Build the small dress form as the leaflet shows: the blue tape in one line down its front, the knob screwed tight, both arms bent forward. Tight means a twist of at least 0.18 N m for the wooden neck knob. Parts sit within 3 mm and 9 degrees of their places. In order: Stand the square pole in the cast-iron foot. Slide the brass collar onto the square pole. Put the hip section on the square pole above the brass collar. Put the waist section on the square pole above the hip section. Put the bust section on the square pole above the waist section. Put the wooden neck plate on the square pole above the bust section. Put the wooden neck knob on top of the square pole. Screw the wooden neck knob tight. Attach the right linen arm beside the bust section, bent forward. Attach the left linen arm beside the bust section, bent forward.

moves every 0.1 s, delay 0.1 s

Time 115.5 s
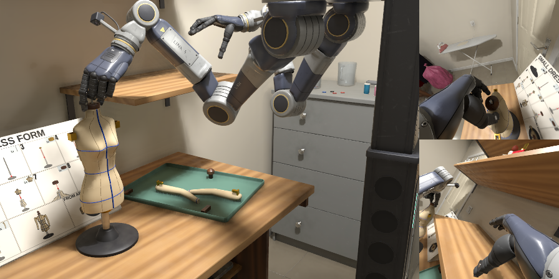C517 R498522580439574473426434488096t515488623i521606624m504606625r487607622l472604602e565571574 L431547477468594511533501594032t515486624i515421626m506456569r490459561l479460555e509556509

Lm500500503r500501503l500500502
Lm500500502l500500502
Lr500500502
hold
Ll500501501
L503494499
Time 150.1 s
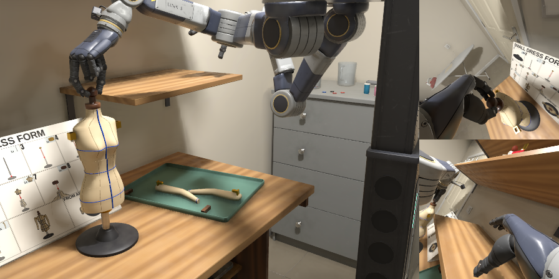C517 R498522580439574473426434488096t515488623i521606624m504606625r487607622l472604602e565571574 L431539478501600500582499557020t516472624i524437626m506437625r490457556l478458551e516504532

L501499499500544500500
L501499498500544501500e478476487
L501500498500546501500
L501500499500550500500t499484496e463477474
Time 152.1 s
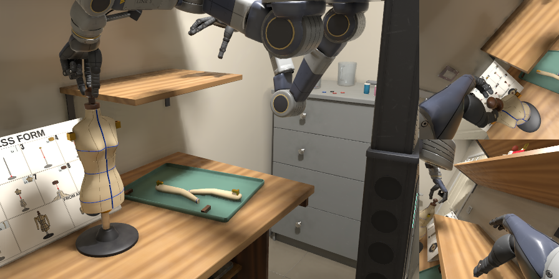C517 R498522580439574473426434488096t515488623i521606624m504606625r487607622l472604602e565571574 L431539478500600500557500418038t515480624i523427626m506427625r490459563l479460555e491485511

Lr500500502
Ll500500502
L501499499500490500500r500500501
L501500499500469500500e522503521
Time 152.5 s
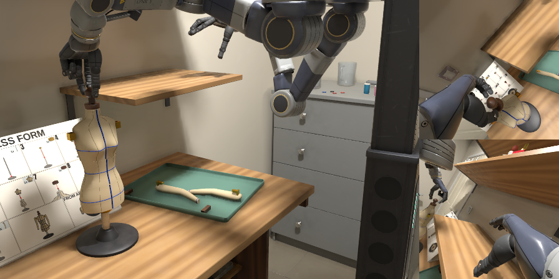C517 R498522580439574473426434488096t515488623i521606624m504606625r487607622l472604602e565571574 L430539478500600500562500422038t515480624i523427626m506427625r490459566l478460559e492486512

L502500500500453500500l501501501
L503498501499447500500e541515534
L502498501499447500500
L501499500500450501500
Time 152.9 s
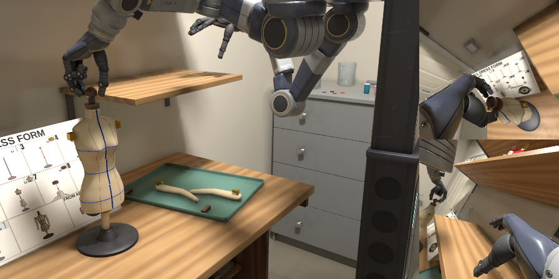C517 R498522580439574473426434488096t515488623i521606624m504606625r487607622l472604602e565571574 L431539478501600500599499485038t515480624i523427626m506427625r490460566l479461559e508492526

L500499499500453501500e527531518
L500499499499455500500
L500500500499456500500
L500500500500454500500
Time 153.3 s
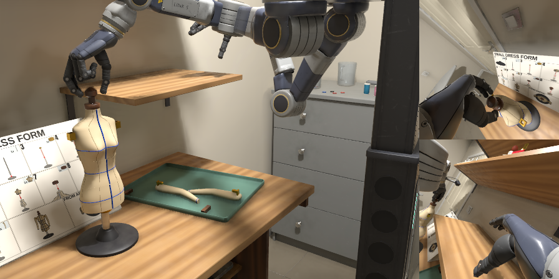C517 R498522580439574473426434488096t515488623i521606624m504606625r487607622l472604602e565571574 L431539478500600500585500552038t515480624i523427626m506427625r490460566l479461559e516506532

L500499499500452500500
L500500498500451500500
L501500499500449500500
L501500499500447500500e465499482
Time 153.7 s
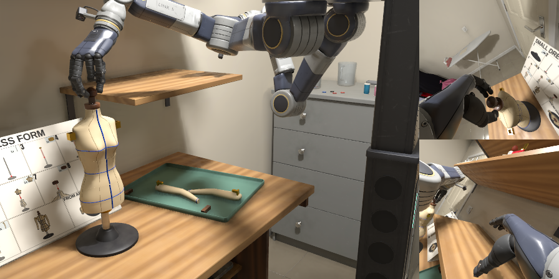C517 R498522581439574473426434488096t515488623i521606624m504606625r487607622l472604602e565571574 L431539478500600500527500596038t515480624i523427626m506427625r490460566l479461559e508515528

L501500498501446500500
Re500501500 L501500498501458500500e467483479
L501499498500480500500
hold
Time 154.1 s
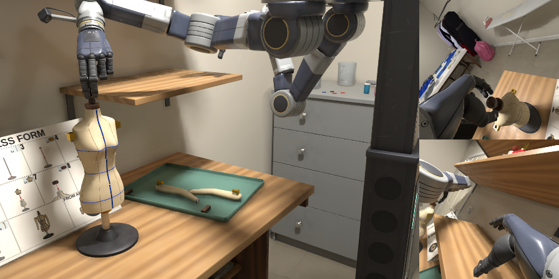C517 R498522580439574473426434488096t515488623i521606624m504606625r487607622l472604602e565571574 L430539478500600499471501596038t515480624i523427626m506427625r490460566l479461559e498511521

hold
Lt500495500i500505500m501505500
L501500500
L500500500501500500500i500506500m500505500
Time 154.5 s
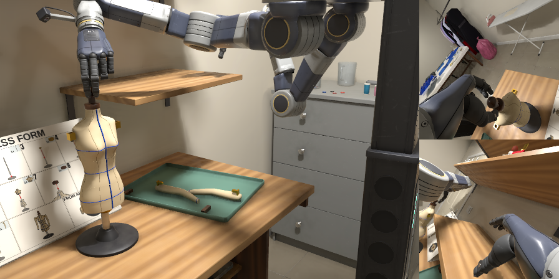C517 R498522580439574473426434488096t515488623i521606624m504606625r487607622l472604602e565571574 L431539478500600499470501595031t515476624i523430626m507430625r490460566l479461559e497510520

Lt500496500i500506500m500505500
Lt500497500i500506500m500505500
L502500499t500496500i500506500m500505500
Lt500501500i500501500m500506500
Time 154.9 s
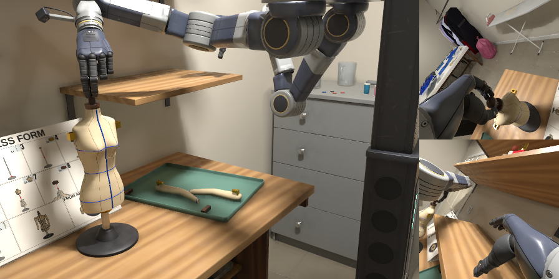C517 R498522580439574473426434488096t515488623i521606624m504606625r487607622l472604602e565571574 L430539478500600500470500595024t515474624i523435626m506435626r490460566l479461559e497510520

Lt500497499i500502499m500501499
Lt500490498i500504498m500503498r500500498l500500498
Lt501485497i499506498m500503498r500500497
Lt500489498i499505499l501500497
Li499506499m500505499r500500497l501499497
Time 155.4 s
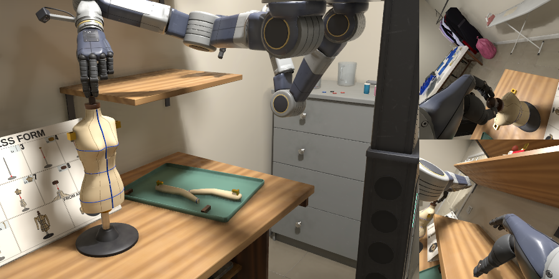C517 R498522580439574473426434488096t515488623i521606624m504606625r487607622l472604602e565571574 L431539478500600500470500595021t515472624i524436625m507436625r490460564l479461558e497510520

Lm499505498r500500497
Lt501490497i499507498l500500498
Lr500500497l500500498
Lt501489497m500505498l500500498
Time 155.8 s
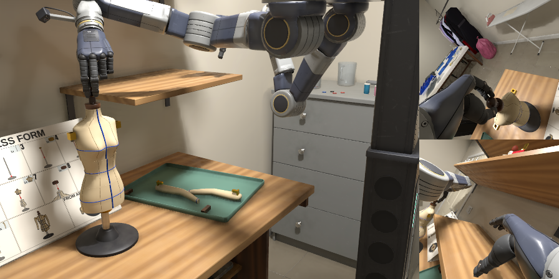C517 R498522580439574473426434488096t515488623i521606624m504606625r487607622l472604602e565571574 L431539478500600500470500595021t515473624i524437626m506437625r490460561l479460555e497510520

Lr500499497l500499498
L501499499500512500500t501488497l500499498
L501499499500534500500m500505498r500499498e525505517
L502499500500548500500t501487497i499507498l500499499
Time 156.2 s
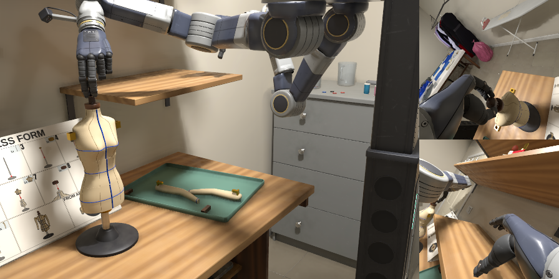C517 R498522580439574473426434488096t515488623i521606624m504606625r487607622l472604602e565571574 L430539478500600500484500599021t516473624i524437625m506437625r490459558l479459552e498511522

L503499500500553500500t501486496m500506498r499499499l500499499e538501520
L502499500500553500500r499499499
L501499499500550501500
L500499498500548501500r500499499e516477506
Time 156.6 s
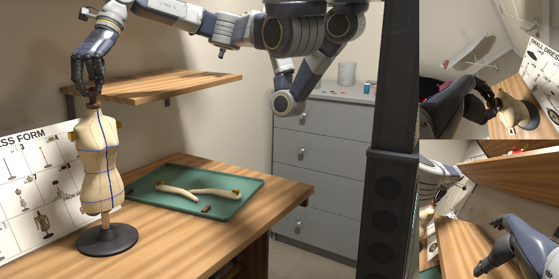C517 R498522581439574473426434488096t515488623i521606624m504606625r487607622l472604602e565571574 L431539478501600501565499576020t516472624i524437625m506437625r490458556l478458551e515509531

L500499499499546501500
L501499499500545501500e497463495
L502499499500545500500
L501499498500544500500e475481486
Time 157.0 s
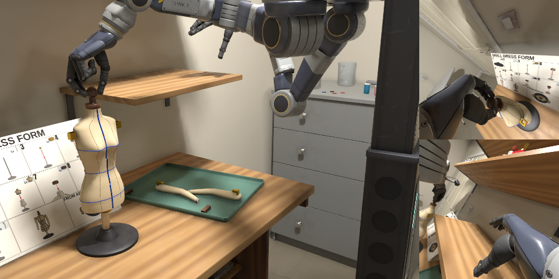C517 R498522580439574473426434488096t515488623i521606624m504606625r487607622l472604602e565571574 L431539478501600500599499517020t516472624i524437625m506437625r490457556l478458551e515494530

L500499498500546500500
L500500499500551500500
L501499499501553500500
L502499499501554500500t499486497i499508498e459488465
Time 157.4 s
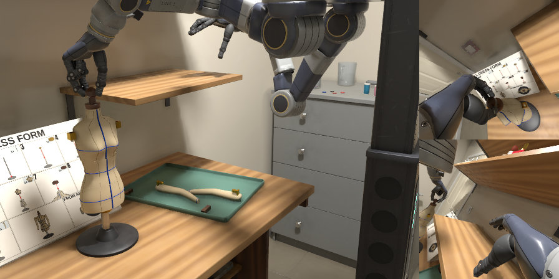C517 R498522580439574473426434488096t515488623i521606624m504606625r487607622l472604602e565571574 L430539478500600500584499445020t516472624i524437625m506437625r490457556l478458551e499488518

L502499499501542500500
L502499499500520500500
L502499499500505500500t500493498i499504499m500503499
Lt501500500i499500500m500501500
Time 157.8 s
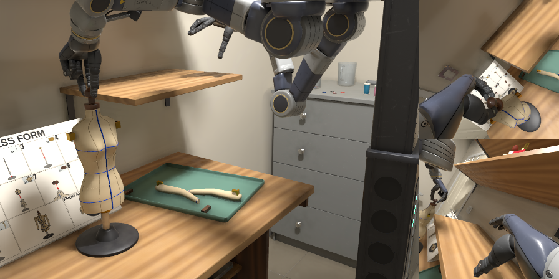C517 R498522580439574473426434488096t515488623i521606624m504606625r487607622l472604602e565571574 L430539478500600500557500418020t516472624i524437626m506437625r490457556l478458551e491486511

Lt501502500i500498500m500499500
Lt500502500i500497500m500497500
Lt500503500i500496500m500496500
Lt500506500i500491500m500492500r500501502l500501501
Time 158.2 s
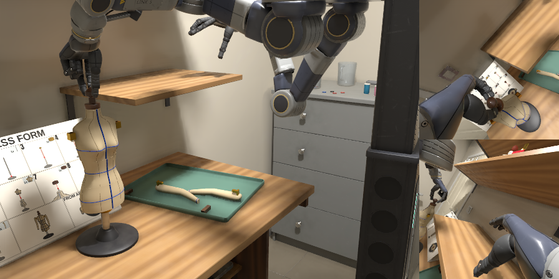C517 R498522580439574473426434488096t515488623i521606624m504606625r487607622l472604602e565571574 L431539478500600500557500418026t516475625i524434626m506434626r490457556l478458551e491486511

Lt499504500i500493500r500503503l501503503
Lr500502506l501502505
Lr500501504l500501503
Lr500500503l500500502
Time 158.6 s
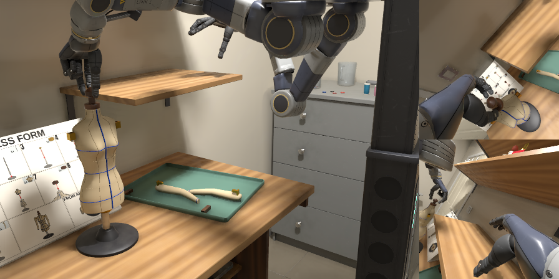C517 R498522580439574473426434488096t515488623i521606624m504606625r487607622l472604602e565571574 L431539478500600500557500418037t515479625i524427626m506427626r490460561l479461555e491486511

Lr500500502l500500502
Lr500500502
Lr500500502
Lr500500502l500500502
L501500500500488500500r500500502e508499507
L501500500500466500500r500500502
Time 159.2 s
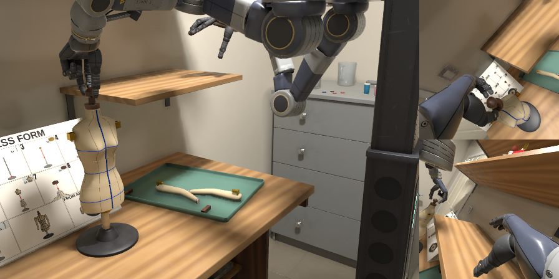C517 R498522580439574473426434488096t515488623i521606624m504606625r487607622l472604602e565571574 L430539478500600500563500423037t515479625i524427626m506427626r490460565l478461558e493486512

L502499500500452500500l501500501e536508532
L503498501499448500500
L502498501499448500500e540522530
L501499500499451501500
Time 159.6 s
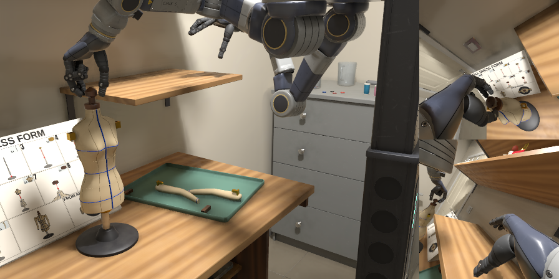C517 R498522580439574473426434488096t515488623i521606624m504606625r487607622l472604602e565571574 L431539478501600500597499477037t515479625i524427626m506427626r490460566l479461559e504489523

L500499499499453501500
L500500499500454501500
Re500500500 L500500499500455500500e508531506
L500499499500455500500
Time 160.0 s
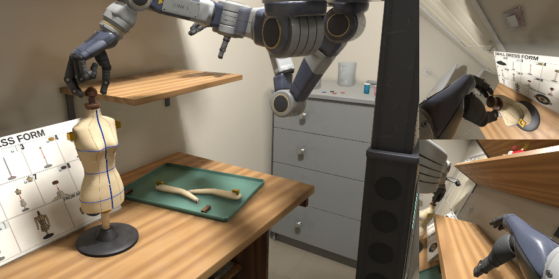C517 R498522580439574473426434488096t515488623i521606624m504606625r487607622l472604602e565571574 L431539478500600501584499554037t515479625i524427626m506427626r490460566l479461559e516506532

L500499499500453500500
L500500499500450500500
L500500499500448500500
L500500499500447500500
